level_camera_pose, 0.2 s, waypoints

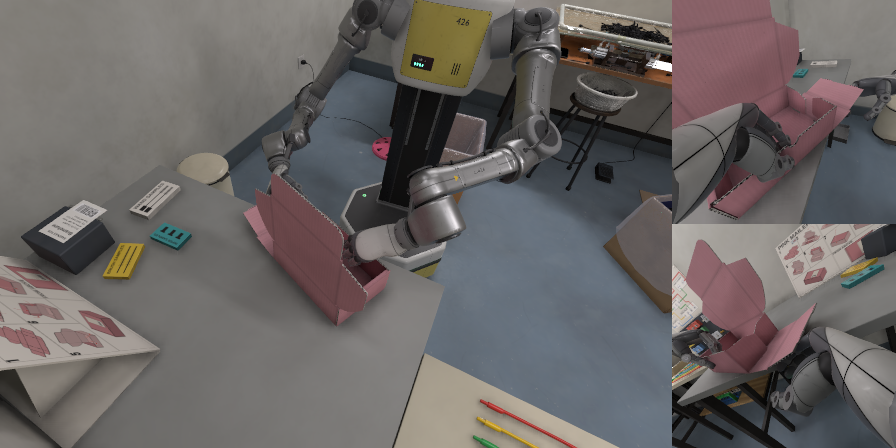R -59 687 680, 73 38 -57, -62 1 -78, 31, tips 15 27 134, 25 75 135, 6 73 135, -12 76 131. L 88 636 500, -16 91 39, 95 2 32, 0, tips 17 -43 133, 26 -60 135, 6 -54 134, -11 -54 131. Base. Camera 1484, 5 74 67, 100 -6 0
R485672420573538443438501422031t500500500i500500500m500500500r500500500 L522659375484591539595502532000t500500500i500500500m500500500r500500500 B500500500

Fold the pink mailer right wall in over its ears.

R487667417573540444439500421033i500501500m500503500 L522661375485591539595502532000t491473488i496516494m500506497r500499500
